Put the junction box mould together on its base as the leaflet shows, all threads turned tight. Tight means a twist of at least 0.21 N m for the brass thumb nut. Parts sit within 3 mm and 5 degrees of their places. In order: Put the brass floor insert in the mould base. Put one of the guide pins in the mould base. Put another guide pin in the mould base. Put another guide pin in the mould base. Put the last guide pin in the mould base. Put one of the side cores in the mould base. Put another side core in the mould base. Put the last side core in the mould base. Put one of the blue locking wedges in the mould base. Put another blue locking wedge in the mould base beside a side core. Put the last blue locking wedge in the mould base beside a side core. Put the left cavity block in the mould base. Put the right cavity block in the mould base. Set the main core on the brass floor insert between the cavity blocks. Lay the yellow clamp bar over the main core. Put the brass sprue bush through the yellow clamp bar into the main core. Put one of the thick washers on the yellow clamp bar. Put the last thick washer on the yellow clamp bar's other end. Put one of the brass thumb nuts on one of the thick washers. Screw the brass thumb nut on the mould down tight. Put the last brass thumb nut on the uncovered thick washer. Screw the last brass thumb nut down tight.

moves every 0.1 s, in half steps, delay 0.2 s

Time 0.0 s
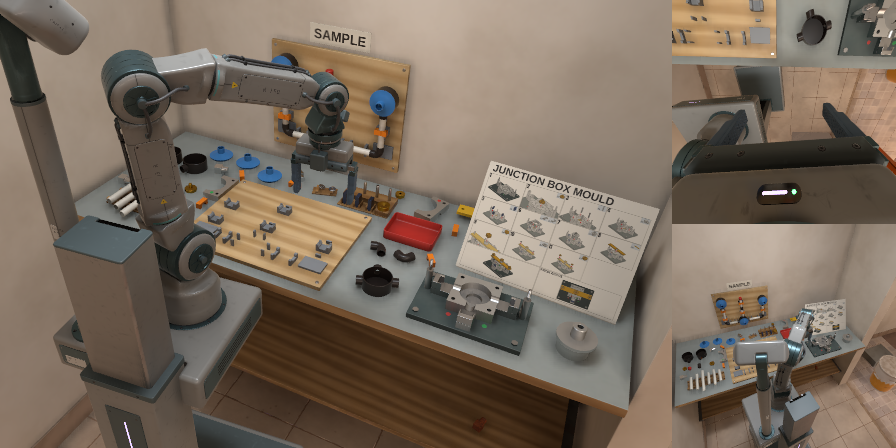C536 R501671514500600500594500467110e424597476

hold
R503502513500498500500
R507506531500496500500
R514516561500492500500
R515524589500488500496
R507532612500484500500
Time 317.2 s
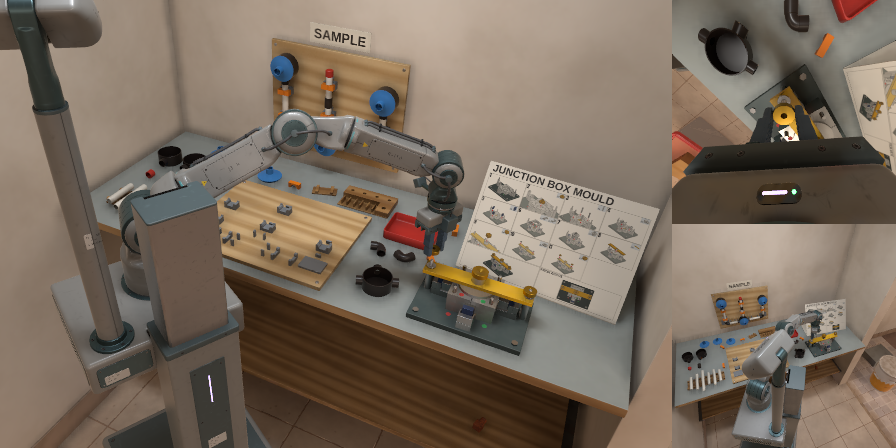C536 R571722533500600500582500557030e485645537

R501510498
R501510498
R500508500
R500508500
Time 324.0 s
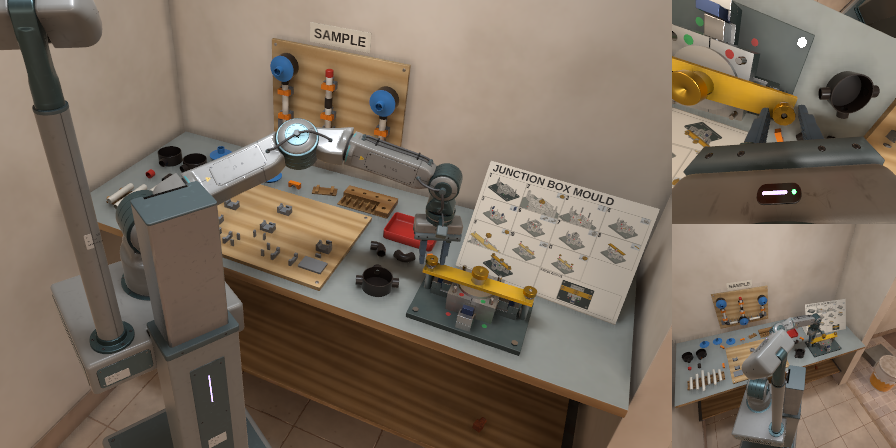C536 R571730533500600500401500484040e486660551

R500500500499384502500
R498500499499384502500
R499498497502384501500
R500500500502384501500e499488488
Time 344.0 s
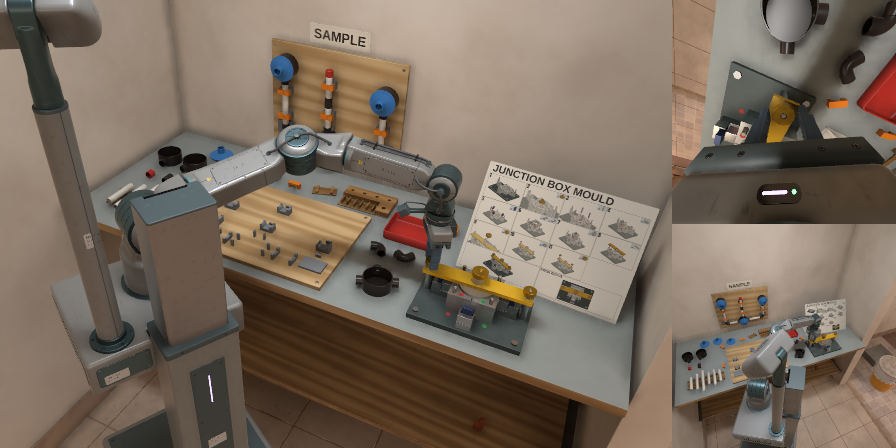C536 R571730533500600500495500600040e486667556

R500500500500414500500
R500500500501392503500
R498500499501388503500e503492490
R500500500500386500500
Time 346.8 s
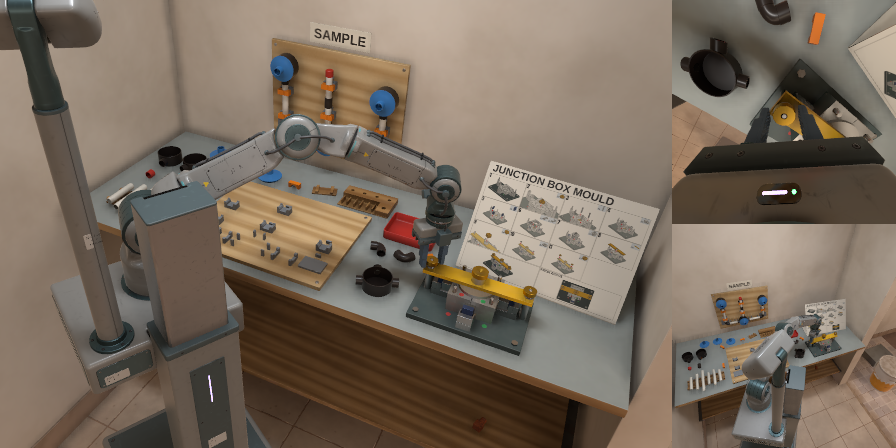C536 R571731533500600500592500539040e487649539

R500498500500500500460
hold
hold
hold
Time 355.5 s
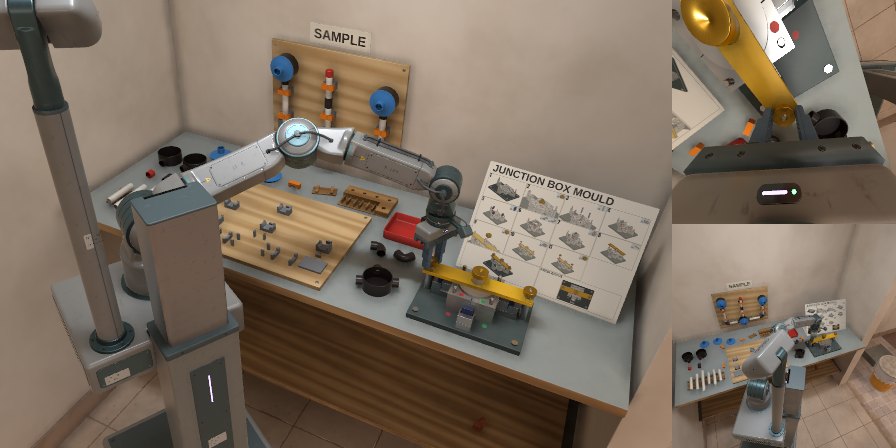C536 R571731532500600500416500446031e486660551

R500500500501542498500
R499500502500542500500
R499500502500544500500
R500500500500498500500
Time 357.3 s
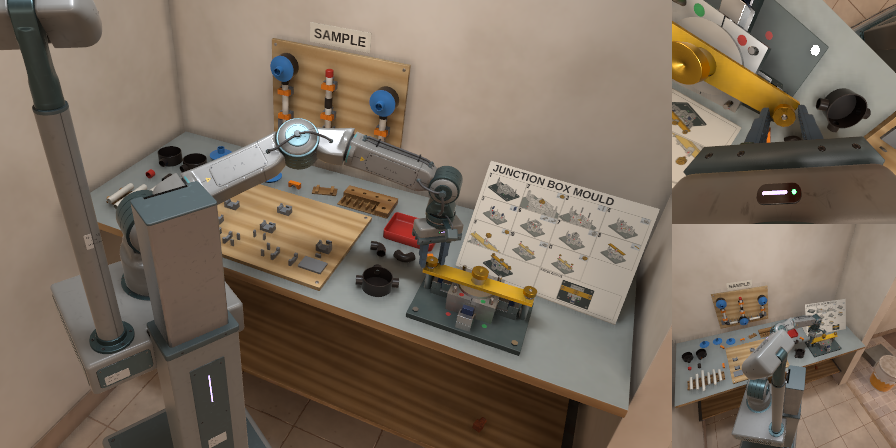C536 R571731532500600501402500479039e486660551

R500480500
R498458499
R494432499
R484414496
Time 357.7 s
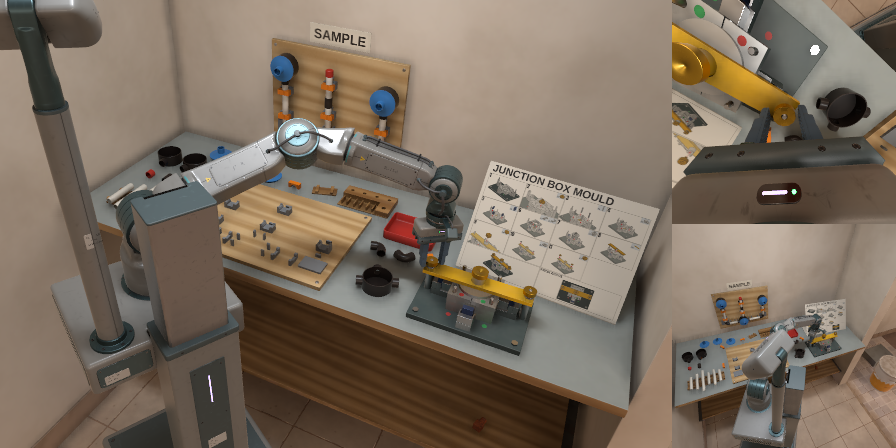C536 R571729532500600501402500479039e486659551

R463402492e464440513
R439404487
R427412485
R428422483
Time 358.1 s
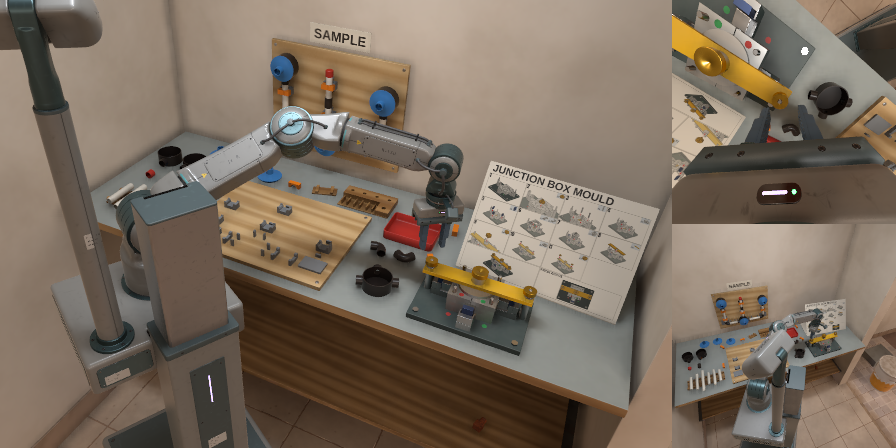C536 R566712531500600501402500479039e479647553

R442440486
R460458491
R480480494
hold
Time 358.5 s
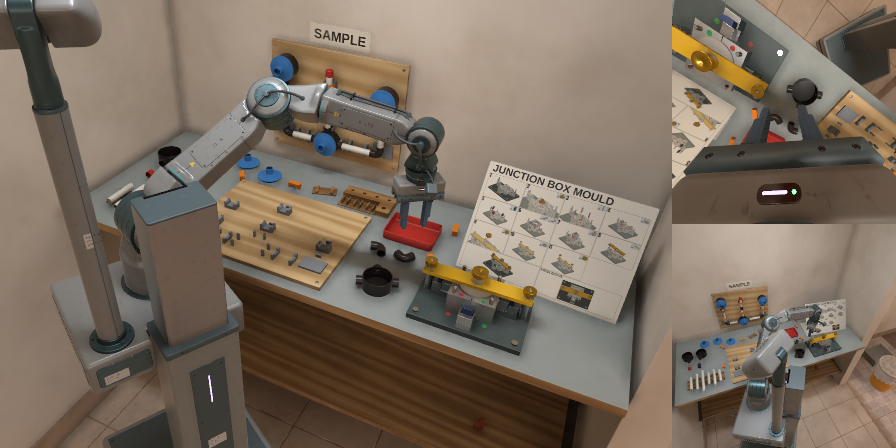C536 R553698529500600501402501479039e469635556

hold
hold
hold
hold
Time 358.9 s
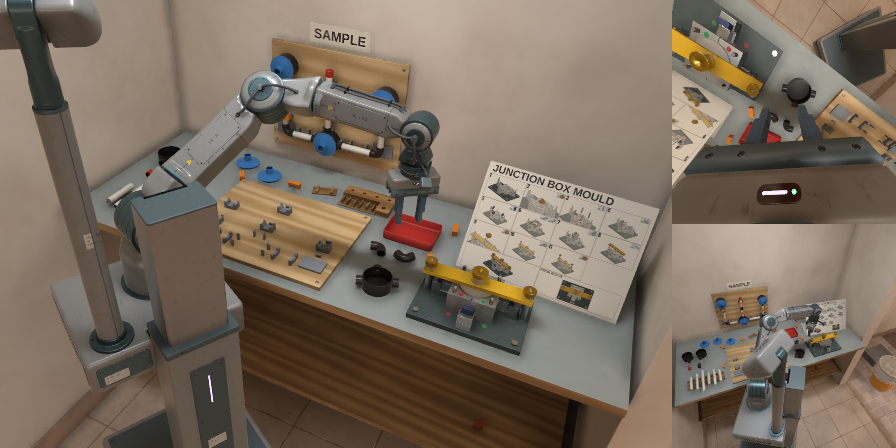C536 R552696528500600501402500479039e468634556

hold
hold
hold
hold
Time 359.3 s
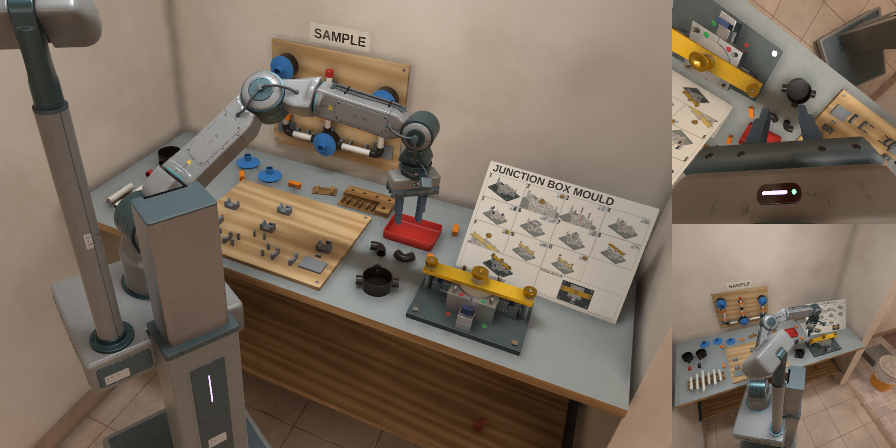C536 R552696528500600501402500479039e468634556

hold
hold
hold
hold
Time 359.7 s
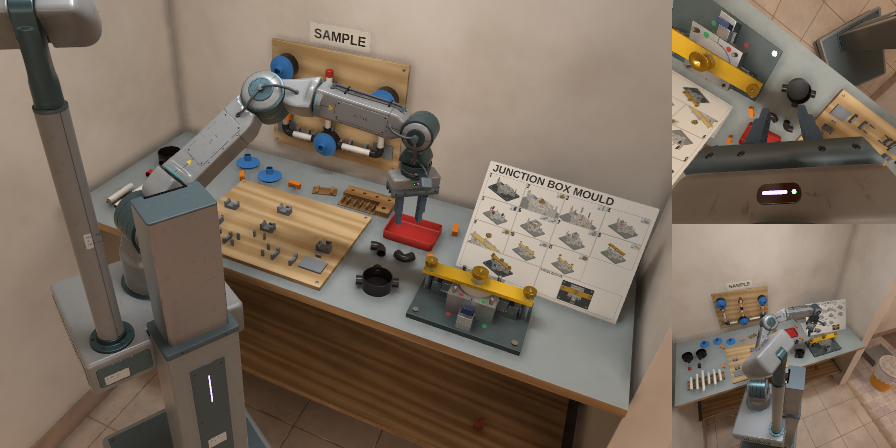C536 R552696528500600501402500479039e468634556

done
